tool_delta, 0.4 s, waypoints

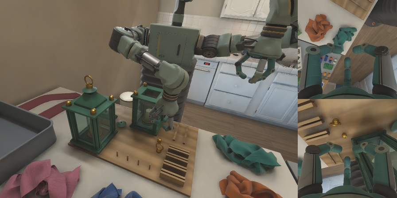R 97 410 497, -4 99 12, -42 -12 90, 29, tips 0 -23 133, 19 11 133, -20 11 133. L 385 169 488, 0 100 0, -57 0 82, 29, tips 0 23 133, 19 -11 133, -20 -11 133. Base. Camera 530, 5 50 87, 100 -9 0

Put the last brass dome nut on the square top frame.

R500486601500500499499t500501500i500499500m500500500 L500500500500500500499t500500500i500500500m500500500 B500500500
